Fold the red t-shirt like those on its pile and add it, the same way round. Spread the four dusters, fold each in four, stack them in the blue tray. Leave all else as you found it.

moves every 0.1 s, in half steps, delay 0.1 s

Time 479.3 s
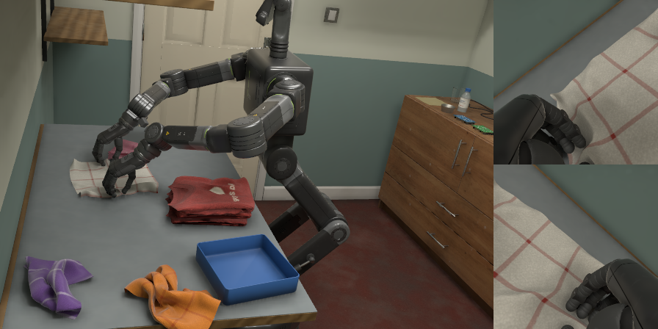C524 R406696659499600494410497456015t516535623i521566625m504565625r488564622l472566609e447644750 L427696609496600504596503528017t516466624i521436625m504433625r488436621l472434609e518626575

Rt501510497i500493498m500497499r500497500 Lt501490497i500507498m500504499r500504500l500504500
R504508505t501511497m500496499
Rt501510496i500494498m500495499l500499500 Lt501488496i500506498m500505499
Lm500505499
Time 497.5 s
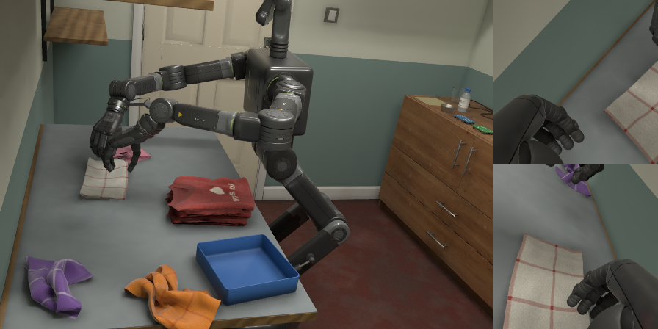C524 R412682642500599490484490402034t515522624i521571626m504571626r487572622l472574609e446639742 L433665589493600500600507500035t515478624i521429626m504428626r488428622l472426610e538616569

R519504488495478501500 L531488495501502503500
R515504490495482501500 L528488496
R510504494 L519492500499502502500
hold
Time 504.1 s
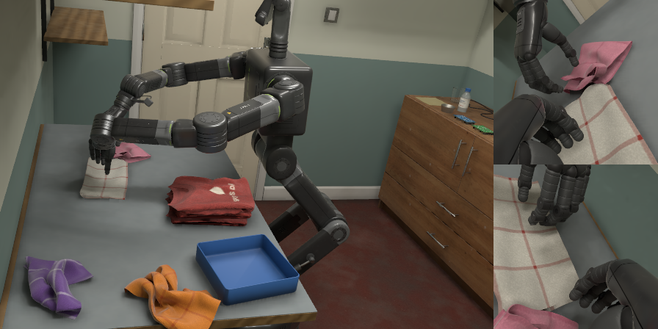C524 R404686672499600498440498420052t515513624i521580626m504580626r487581622l472583609e446640767 L412686629496599514527515405039t515480624i521427626m504426626r488426622l472424610e493632593

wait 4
R501498503
hold
hold
R502506504
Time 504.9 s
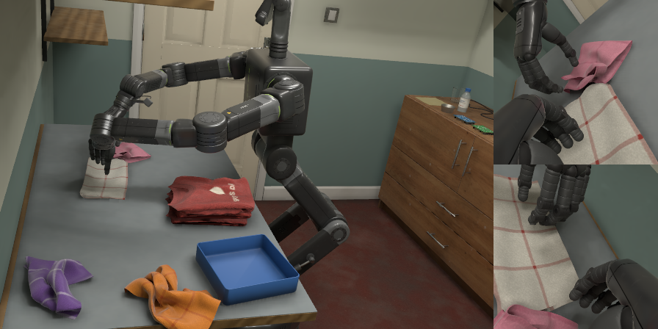C524 R404686672499600498440498420052t515513624i521580626m504580626r487581622l472583609e446640767 L412686629496599514527515405039t515480624i521427626m504426626r488426622l472424610e493632593

R502514504
R502518504
R502518501
R502518501500498500500
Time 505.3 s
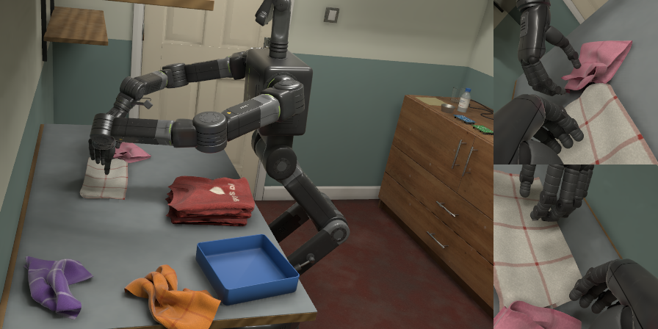C524 R404689673499600498440498420052t515513624i521580626m504580626r487581622l472583609e446642767 L412686629496599514527515405039t515480624i521427626m504426626r488426622l472424610e493632593

R503516502
R503512502
R503510502
R501508503
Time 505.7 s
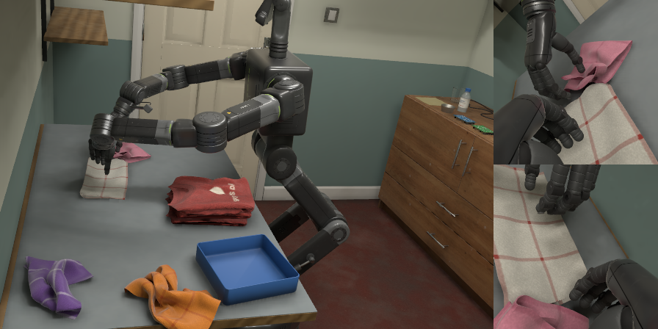C524 R404693673499600499441498419052t515513624i521580626m504580626r487581622l472583609e447644767 L412686629496599514527515405039t515480624i521427626m504426626r488426622l472424610e493632593

R502508501
R502504501
Re498494499
hold
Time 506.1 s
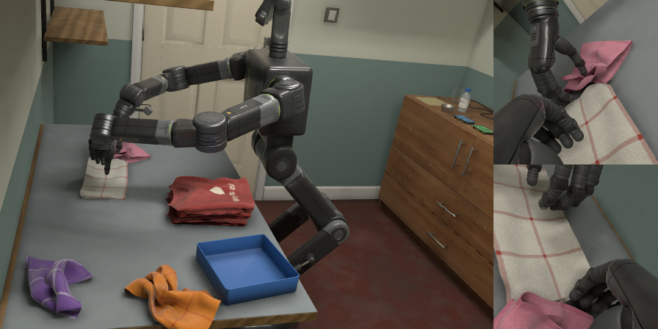C524 R404694673499600499441498419052t515513624i521580626m504580626r487581622l472583609e447644767 L412686629496599514527515405039t515480624i521427626m504426626r488426622l472424610e493632593

hold
hold
R502498504t500502500i500499500m500499500r500495500l500496500
R504498505t500507499i499497499m500498499r500494500l500493500
R506498506t500503500i500497500m500497500r500498500l500499500
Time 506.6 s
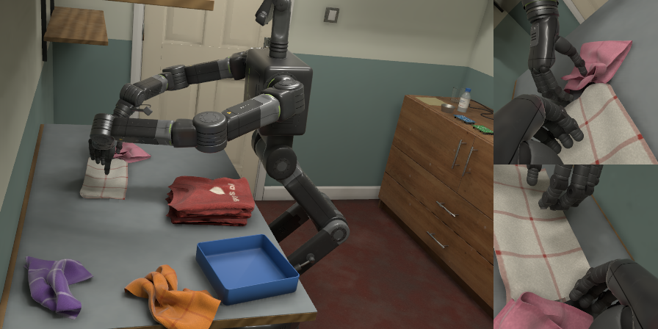C524 R404694673499600499441498419051t515514624i521580626m504580626r487578622l472581610e447643767 L412686629496599514527515405039t515480624i521427626m504426626r488426622l472424610e493632593

R505498508t500505500i500495500m500495500r500496500l500497500
R505498508t500503500i500495500m500495500l500497500
R503498506t500504500i500495500m500495500r500495500
R504498505t500504500i500495500m500495500r500496500l500496500
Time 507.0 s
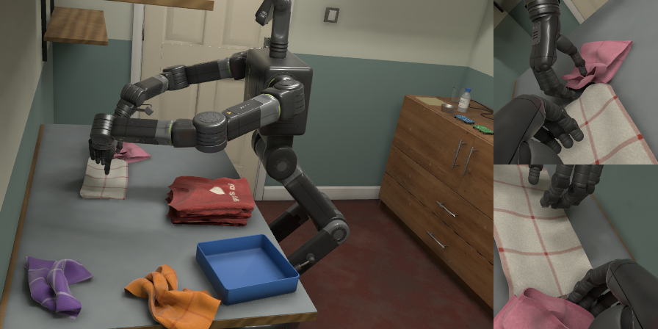C524 R405694674499600499441498419040t515520624i521574625m504575625r487574622l472576610e447644768 L412686629496599514527515405039t515480624i521427626m504426626r488426622l472424610e493632593

R506498506i500495500m500495500r500495500l500496500
R506498506t500503500i500495500m500495500l500496500
R506496506t500504500i500495500m500495500r500495500l500495500
R505496508t500504500i500496500l500495500
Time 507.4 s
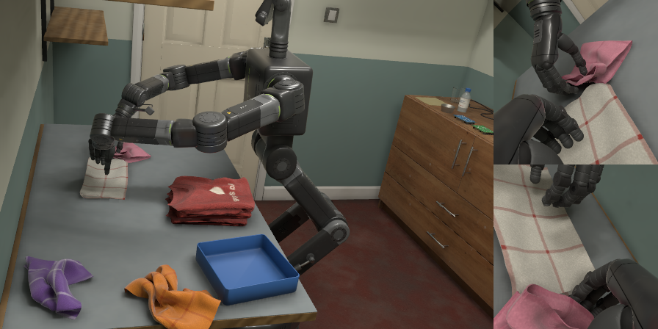C524 R405695675499600499441498419031t515523624i521569625m504569625r487569622l472572610e447644769 L412686629496599514527515405039t515480624i521427626m504426626r488426622l472424610e493632593

R505498508t500504500i500495500m500495500r500495500l500494500
R503498506t500504500
R504498505t500504500i500495500m500495500r500496500l501496500
R506498506t500504500
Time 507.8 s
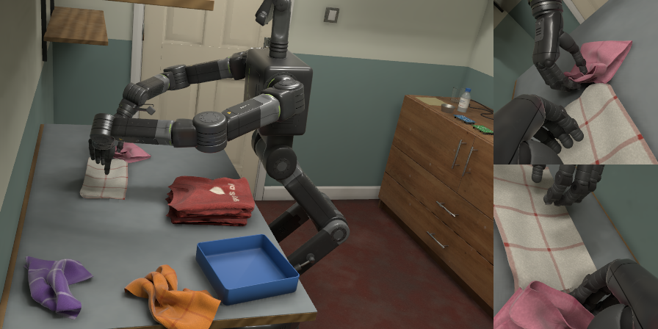C524 R406694676499600499441498419020t515528624i521563626m504563625r487563622l472565610e447644770 L412686629496599514527515405039t515480624i521427626m504426626r488426622l472424610e493632593

R506498506t500504500i500495500m500495500r500495500l500495500
R505496508t500504500i500494500m500495500r500495500l500494500
R505496508t500504500i500494500m500495500r500494500l500494500
R504498505t500504500i500494500m500495500r500494500l500494500
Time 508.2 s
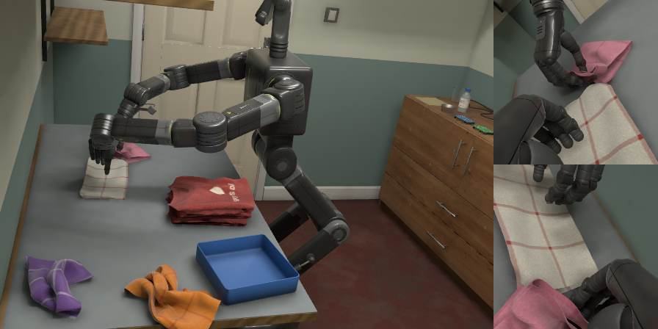C524 R407694677499600499441498419009t515533624i521557626m504557626r487558622l472559610e448644772 L412686629496599514527515405039t515480624i521427626m504426626r488426622l472424610e493632593

Rt500505500i500494500m500495500r500494500l500494500
Rt500505500i500494499m500494500r500494500l500494500
Rt500505500i500493498m500494499r500494500l500494499
Rt500506499m500494499
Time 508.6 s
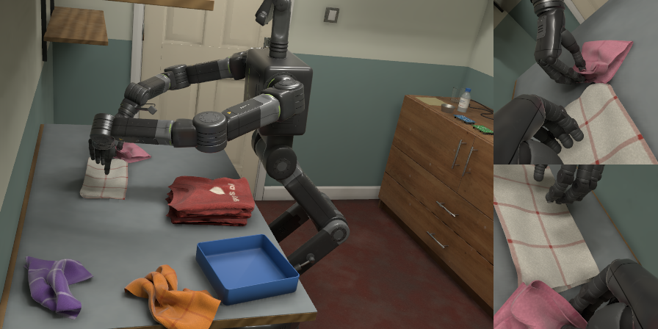C524 R407694677499600499441498419001t515536625i521552626m504552626r487551622l472552610e448644772 L412686629496599514527515405039t515480624i521427626m504426626r488426622l472424610e493632593

Rt500504499i499497499m500498499
Rt500511497i499494498m500497498
Rt501517495i499491497m500495498
Rt501519493i499490496m500495497
Rm500494497
Rt501519493i498490496
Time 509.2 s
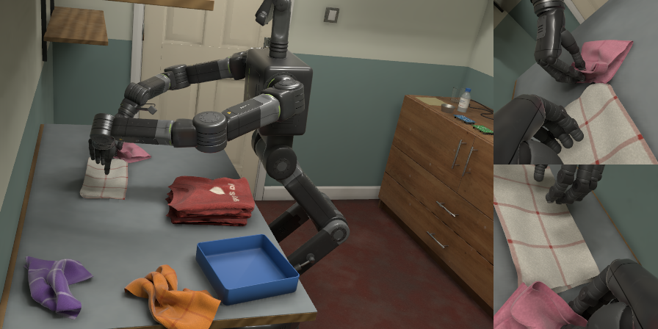C524 R407694677499600499441498419000t515536625i522551626m503550626r487548622l472549609e448644772 L412686629496599514527515405039t515480624i521427626m504426626r488426622l472424610e493632593

hold
R502492501499502502500
R502482504i499489496
R502472504
R501468505499500502500
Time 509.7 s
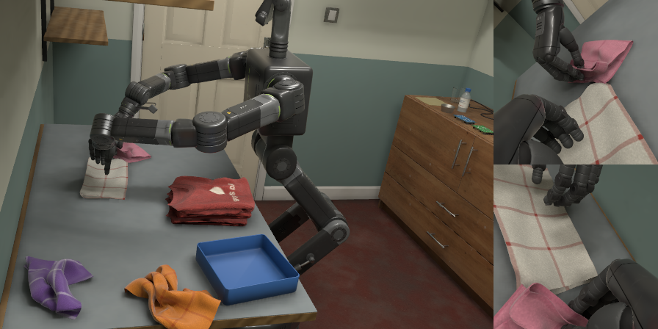C524 R407692677498600498441497420000t515536625i521550626m503550626r487548622l472549609e447643773 L412686629496599514527515405039t515480624i521427626m504426626r488426622l472424610e493632593

R501468505
R503468506497500501500
R505464508
R507462511499500502500
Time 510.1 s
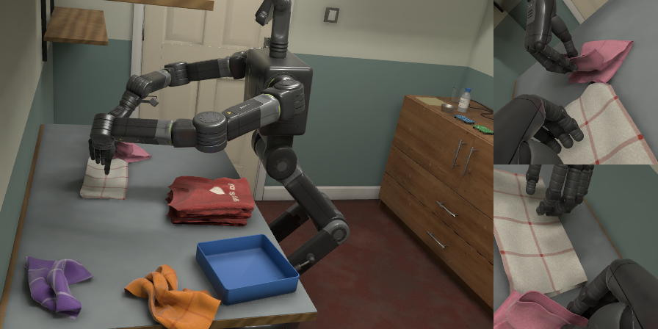C524 R407686678498600497441496420000t515536625i522550626m503550626r487548622l472549609e447641774 L412686629496599514527515405039t515480624i521427626m504426626r488426622l472424610e493632593

R511460516499500502500
R514462520497500501500
R519462523497500501500
R521464527496500502500
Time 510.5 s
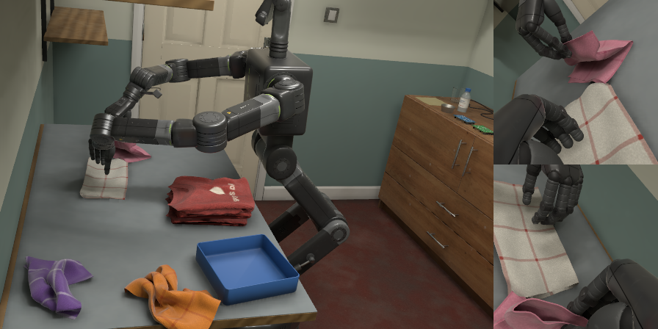C524 R409679681497600496441495420000t515536625i522550626m503550626r487548622l472549609e447639778 L412686629496599514527515405039t515480624i521427626m504426626r488426622l472424610e493632593

R523466528e506482534
R522472529496500502500
R526474531496500502500
R528476535496500502500
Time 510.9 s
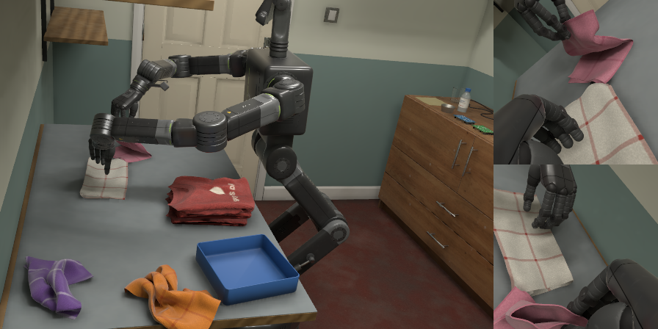C524 R414672687494600493441491420000t515536625i522550626m503550626r487548622l472549609e449635787 L412686630496599514527515405039t515480624i521427626m504426626r488426622l472424610e493632593

R531478537496500502500
R532480540496500502500
R532484540496500502500
R532488540496500502500
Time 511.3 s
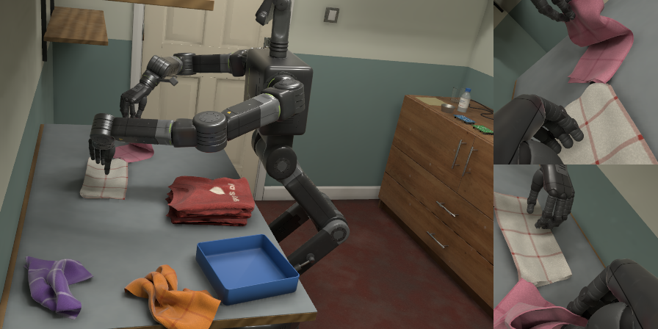C524 R420669694492599490441488420000t515536625i522550626m503550626r487548622l472549609e452635794 L412686630496599514527515405039t515480624i521427626m504426626r488426622l472424610e492632594

R534494541495500504500
R533500543495500504500
R531506542494500503500 L502498501
R532510540494498503500
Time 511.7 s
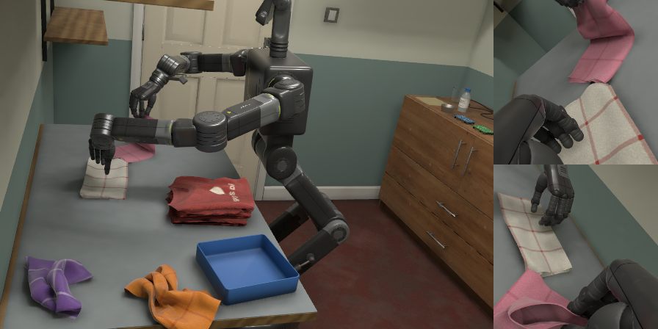C524 R427668703489598486441483421000t515536625i522550626m503550626r487548622l472549609e460635806 L412686630496599514527515405039t515480624i521427626m504426626r488426622l472424610e492632594

R532514540495498504500
R532516540495500504500
R530518536494500503500
R527520532494500503500
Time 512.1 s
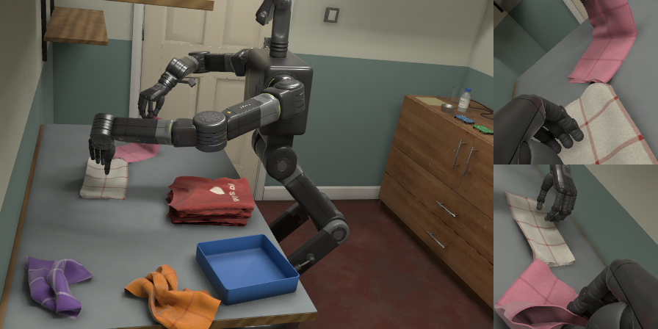C524 R433672711486597482442478422000t515536625i522550626m503550626r487548622l472549609e468635816 L412686630496599514527514405039t515480624i521427626m504426626r488426622l472424610e492632594

R526524531495500504500
R525526529495500504500
R523530528494500503500
R521532524494500503500
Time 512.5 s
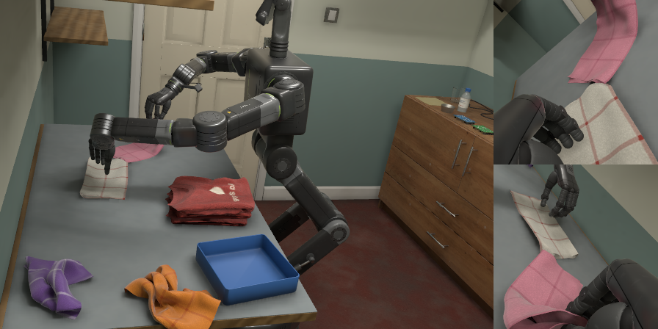C524 R437677717484596478443473423000t515536625i522550626m503550626r487548622l472549609e477636823 L412686630496599514527514405039t515480624i521427626m504426626r488426622l472424610e492632594

R517534522495500504500
R518532517495500504500
R514532515495500504500
R512530512496500502500
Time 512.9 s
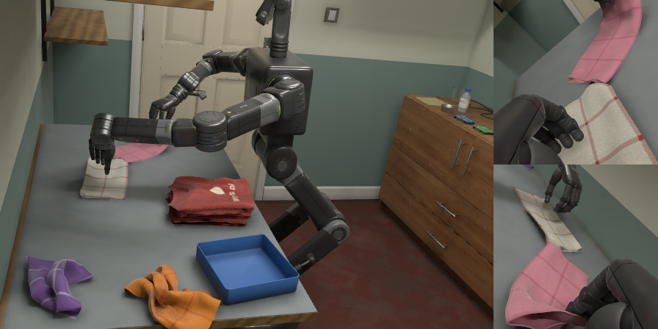C524 R440683720481595475443469424000t515536625i522550626m503550626r487548622l472549609e482636826 L412686630496599514527514405039t515480624i521427626m504426626r488426622l472424610e492632594

R510530511496500502500
R508528510
R507528509499500502500
R506526506499500502500
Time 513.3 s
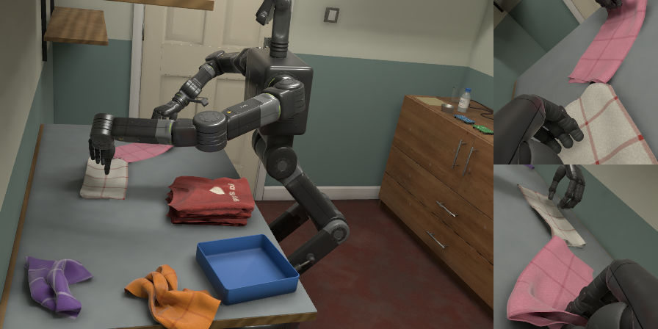C524 R442690722480594473444466424000t515536625i522550626m503550626r487548622l472549609e485637828 L412686630496599514527514405039t515480624i521427626m504426626r488426622l472424610e492632594

R505520503
R504508500499500502500
hold
hold
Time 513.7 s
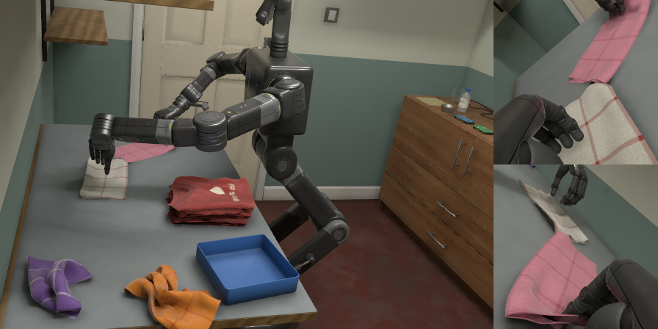C524 R442693723479594472444465425000t515537625i522550626m503550626r487548622l472549609e487639828 L412686630496599514527514405039t515480624i521427626m504426626r488426622l472424610e492632594

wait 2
Rt501515495i499493497m501497498r500502500l500502501
Rt500503498i500507501m500508500r499511501l498511502
Rt500489499i500517501m500515500r500521500l499522501
Rt500484499i499521501m500518500r500525501l501523500
Rt500483500i499519498r501515499l502515499
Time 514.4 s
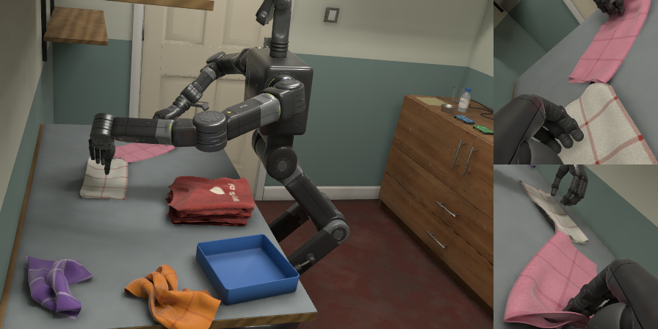C524 R442693723479594472444465425019t515529624i521563627m504563626r487566623l471568610e487639828 L412686630496599514527514405039t515480624i521427626m504426626r488426622l472424610e492632594

Rt500491500m500510500r501507499l502507499
Ri500504499
hold
hold
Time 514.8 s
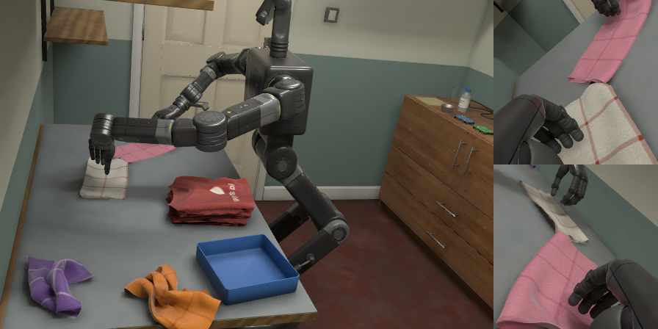C524 R442693723479594472444465425038t515520624i521573625m504573626r488573622l473575609e487639828 L412686630496599514527514405039t515480624i521427626m504426626r488426622l472424610e492632594

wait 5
R502496501
R503494502
R503492502
R503492502
R505484503
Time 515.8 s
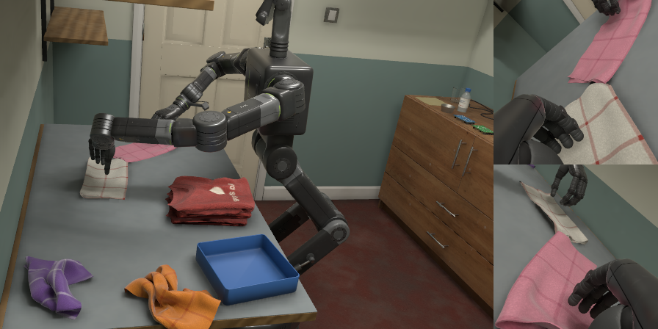C524 R442692723479594472444465425038t515520624i521573625m504573626r488573622l473575609e487638828 L412686630496599514527514405039t515480624i521427626m504426626r488426622l472424610e492632594

R506472506504498498500
R504462505505498496500
R502458504506496494500
R503460502506494494500
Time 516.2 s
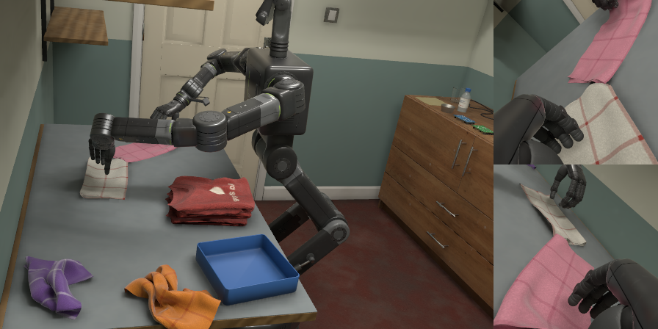C524 R443688724481595474444468424038t515520624i521573625m504573626r488573622l473575609e487635829 L412686630496599514527514405039t515480624i521427626m504426626r488426622l472424610e492632594

R502466501508494495500e487474499
R499474495506492497500
R490480489506488497500
R482484483506486497500
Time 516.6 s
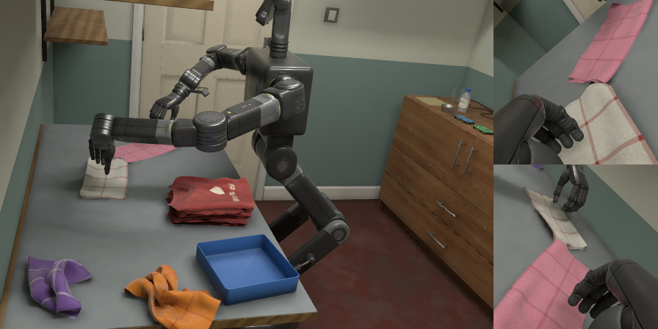C524 R443681724486596478448474419038t515520624i521573625m504573626r488573622l473575609e483630828 L412686630496599514527514405039t515480624i521427626m504426626r488426622l472424610e492632594

R474486478506486497500
R469488470506486497500
R463488464504488498500
R461490460504488498500
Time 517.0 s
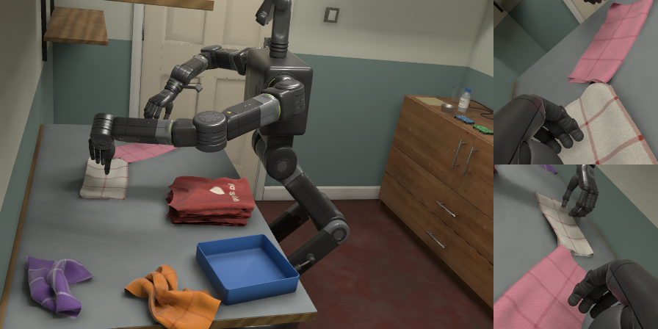C524 R437679719490598481455479413038t515520624i521573625m504573626r488573622l473575609e475632822 L412686630496599514527514405039t515480624i521427626m504426626r488426622l472424610e492632594

R456492460505488499500
R458494461505490499500
R461496463503492499500
R472496472500494500500
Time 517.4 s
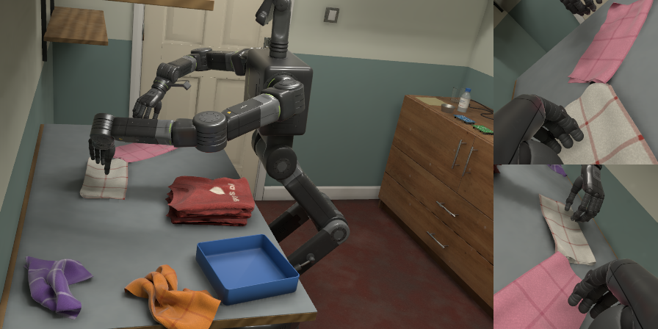C524 R429678712493598483461482410038t515520624i521573625m504573626r488573622l473575609e467633816 L412686630496599514527514405039t515480624i521427626m504426626r488426622l472424610e492632594

R488496486
hold
R502498501502500501500
R502498501
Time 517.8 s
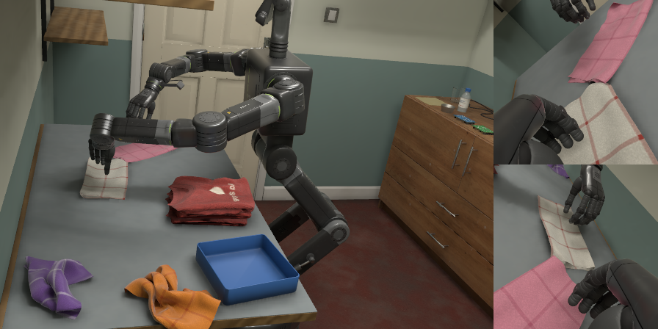C524 R425678708494598483464482408038t515520624i521573625m504573626r488573622l473575609e464634812 L412686630496599514527514405039t515480624i521427626m504426626r488426622l472424610e492632593

hold
hold
L502502501502502501500
L502506501
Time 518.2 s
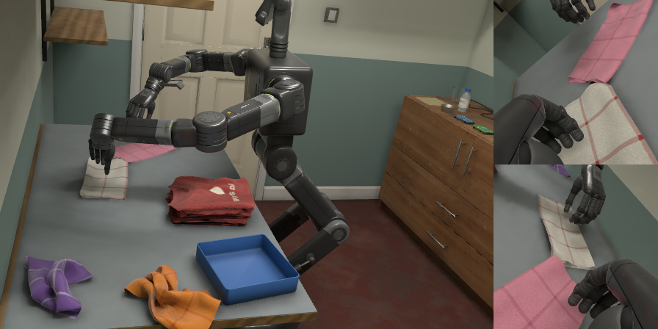C524 R425678708494599484464483408038t515520624i521573625m504573626r488573622l473575609e463634811 L412686630496599514527515405039t515480624i521427626m504426626r488426622l472424610e492632593

L499512502502504501500
L499514502503504502500
L501514503504506500500
L502514501504506500500
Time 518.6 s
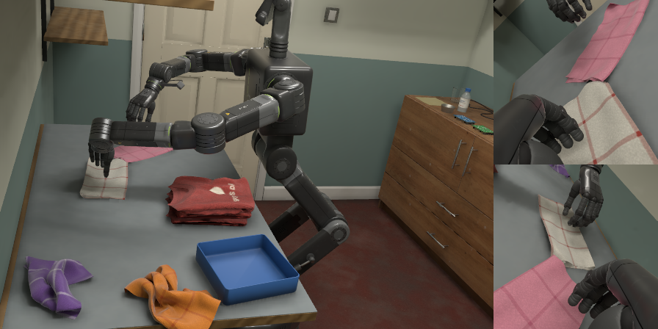C524 R425678708494599484464483408038t515520624i521573625m504573626r488573622l473575609e463634811 L411689630496599517523517404039t515480624i521427626m504426626r488426622l472424610e491635596

L502516501
L503516499502502501500
L503512499
L500508500
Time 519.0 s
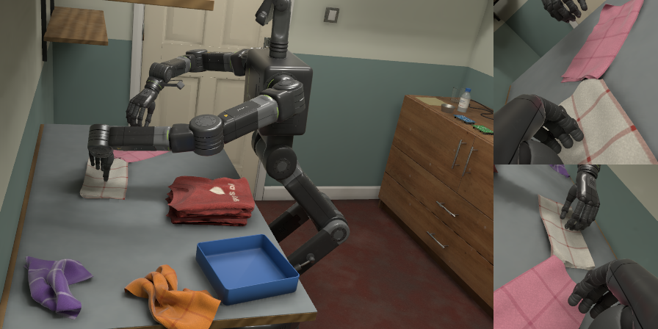C524 R425678708494599484464483408038t515520624i521573625m504573626r488573622l473575609e463634811 L411693630496598518521519404039t515480624i521427626m504426626r488426622l472424610e490637597

L500504500
hold
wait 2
L503500499
hold
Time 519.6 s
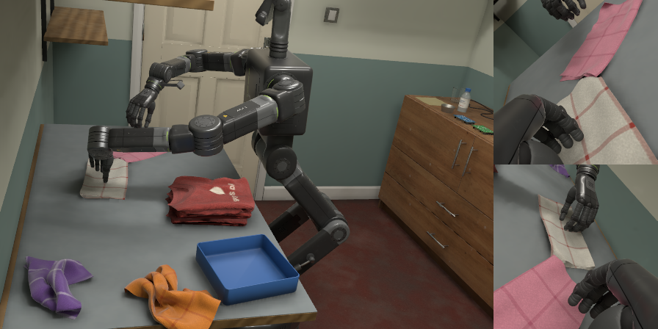C524 R425678708494599484464483408038t515520624i521573625m504573626r488573622l473575609e463634811 L411694630496598518521519404039t515480624i521427626m504426626r488426622l472424610e490637598

L502500501
L502500501
L503502502
hold
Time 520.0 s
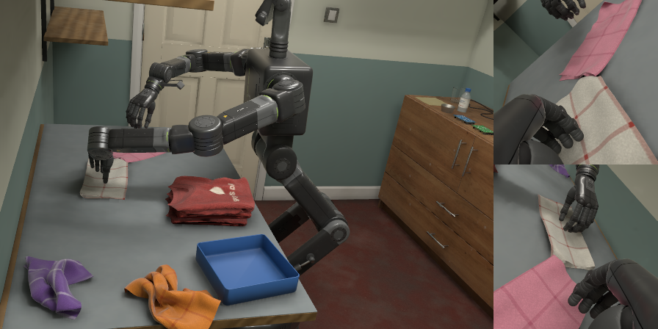C524 R425678708494599484464483408038t515520624i521573625m504573626r488573622l473575609e463634811 L411694630496598518521519404039t515480624i521427626m504426626r488426622l472424610e490637598

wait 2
L502500501
L500500504
L500500507
L499500509t500499500
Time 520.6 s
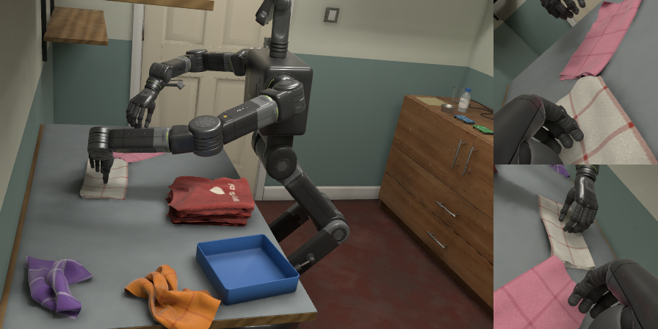C524 R425678708494599484464483408038t515520624i521573625m504573626r488573622l473575609e463634811 L411694631496598518521519404039t515481624i521427626m504426626r488426622l472424610e490638598

L499500509
L499498509t500498500
L500498507
Lt500498500
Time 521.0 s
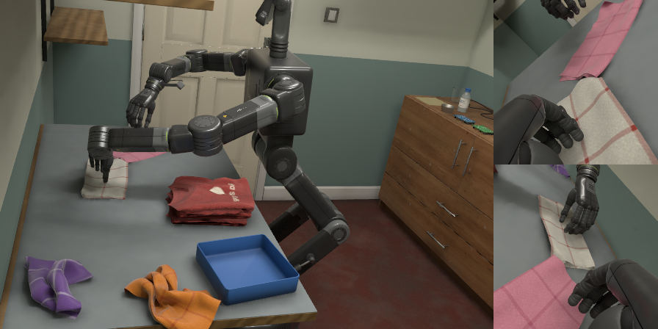C524 R425678708494599484464483408038t515520624i521573625m504573626r488573622l473575609e463634811 L410694632496598518521518404039t515480624i521427626m504426626r488426622l472424610e489638599

Lt500498500
hold
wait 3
L502500501496500500500
L502502504489500498500
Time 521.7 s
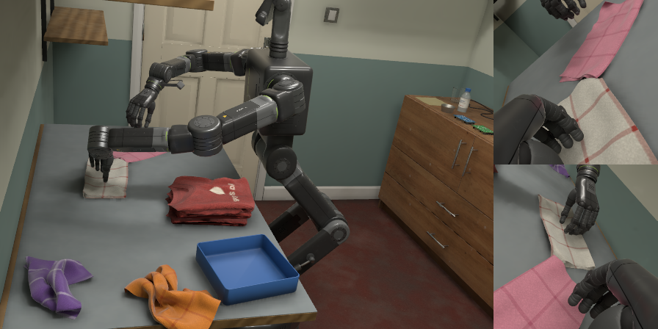C524 R425678708494599484464483408038t515520624i521573625m504573626r488573622l473575609e463634811 L410694632496598518521518404038t515479625i521427626m504426626r488426622l472424610e489638599

L502502504485500498500
L501502503483500497500t500500499
L501502503484500495500
L500502504486498496500t501501500
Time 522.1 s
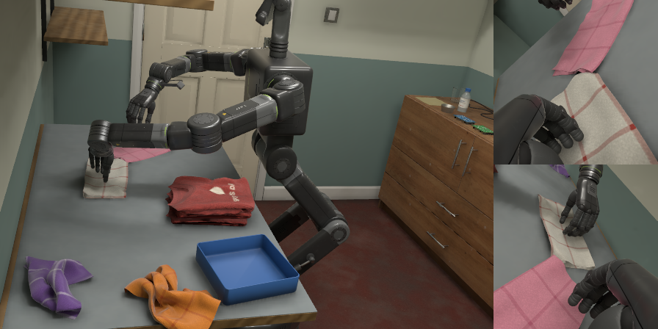C524 R425678708494599484464483408038t515520624i521573625m504573626r488573622l473575609e463634811 L410695632499600506521506403037t515478624i521427626m504426626r488426622l472424610e488635599

hold
L503498499496500500500t501501501
hold
hold
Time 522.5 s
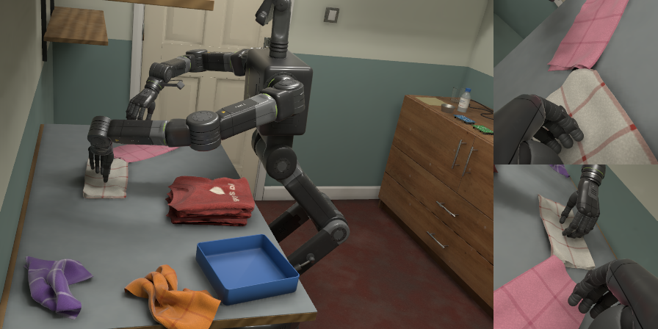C524 R425678708494599484464483408038t515520624i521573625m504573626r488573622l473575609e463634811 L410695633500600502522502402038t515480624i521427626m504426626r488426622l472424610e488634599

Lt500501500
Lt500502500
L502502501
hold
L503504499
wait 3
Lm500501499
L503506499
hold
hold
Lt500498500i500502500r500504500l500504500
Lt500492499i500505499m500501500r500506500l500506500
